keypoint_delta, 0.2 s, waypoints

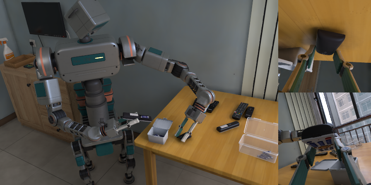R -82 787 1202, 94 -35 4, 8 8 -99, 44. L 170 896 1152, -60 72 -36, 52 0 -85, 44. Camera 923, -3 46 89, 100 8 0

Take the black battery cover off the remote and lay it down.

R501500500500501491498499510 L501502498512501478485500528
